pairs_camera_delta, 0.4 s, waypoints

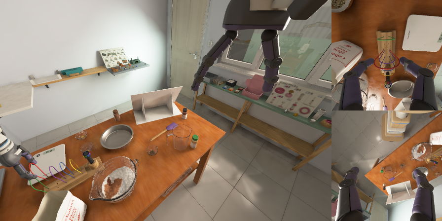R 136 -53 251, 0 79 61, -100 -2 2, 126, tips 0 -74 146, 0 74 147. L -564 248 520, 2 77 64, -64 -48 60, 60, tips 0 38 146, 0 -38 147. Base. Head 1 38. Camera 726, 0 -79 -62

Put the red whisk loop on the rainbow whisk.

R: position x=+0 y=+0 z=+0 rotation rx=+0.1 ry=+0.0 rz=+0.1 index index_x=+0 index_y=+0 index_z=+0 | L: position x=+15 y=-72 z=-39 rotation rx=-1.5 ry=+7.0 rz=+6.0 grip=-15 thumb thumb_x=+0 thumb_y=-2 thumb_z=+0 index index_x=+0 index_y=+3 index_z=-1 | base forward=+0 left=+0 turn_left=+0.0
